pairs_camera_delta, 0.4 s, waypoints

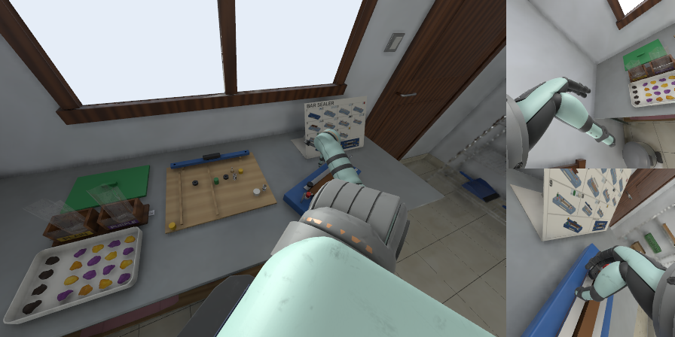R 337 -28 809, -4 69 72, 78 -43 46, 37, tips 13 14 104, 20 64 105, 5 64 105. L -496 140 -19, -4 69 72, 79 47 -40, 81, tips 13 10 103, 18 -89 104, 3 -90 105. Base. Head -52 44. Camera 1449, 4 -69 -72

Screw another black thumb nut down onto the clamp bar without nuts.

R: position x=-146 y=+11 z=-16 rotation rx=+0.6 ry=-15.7 rz=-15.9 grip=-1 thumb thumb_x=+0 thumb_y=+0 thumb_z=+0 index index_x=+0 index_y=+0 index_z=+0 middle middle_x=+0 middle_y=+0 middle_z=+0 | L: position x=+0 y=+0 z=+0 rotation rx=+0.1 ry=+0.0 rz=+0.0 | base forward=+0 left=+0 turn_left=+0.0
